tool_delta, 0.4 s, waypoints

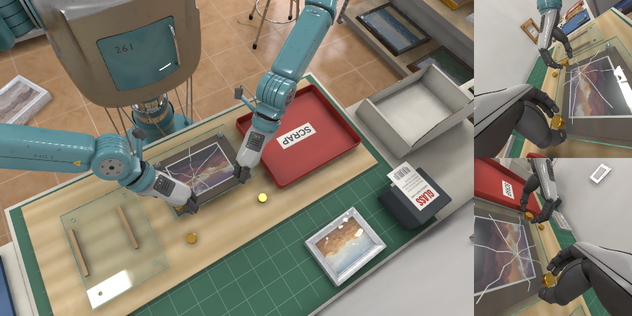R -98 700 226, -1 100 0, 94 1 -34, 34, tips 15 22 125, 24 71 126, 6 71 126. L 66 701 325, 1 100 1, 36 -1 93, 33, tips 14 -23 124, 24 -71 125, 7 -71 125. Base. Camera 768, 6 89 45, 100 -6 0

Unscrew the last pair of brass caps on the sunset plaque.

R500501500499501574501t500500500i500500500m500500500 L499500500500499568501t500500500i500500500m500500500 B500500500
